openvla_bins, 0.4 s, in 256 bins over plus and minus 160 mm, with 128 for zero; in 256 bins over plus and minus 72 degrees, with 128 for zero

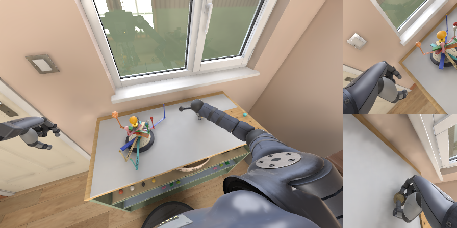R 208 14 827, 33 68 66, 17 -72 67, 10, tips 17 27 106, 18 62 107, 6 43 73, -10 40 65, -21 39 59. L -423 92 405, 0 68 73, 11 73 -68, 20, tips 15 -22 125, 15 -72 126, 6 -43 74, -10 -40 66, -21 -39 60. Base. Head -26 46. Camera 625, 0 -70 -72

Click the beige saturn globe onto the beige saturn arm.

128 121 121 128 123 132 15 128 126 129 127 130 129 128 128 126 128 128 126 128 128 126 128 128 128 128 128 128 54 128 128 128 128 128 128 128 128 128 128 128 128 128 128 128 128 128 128 128 128
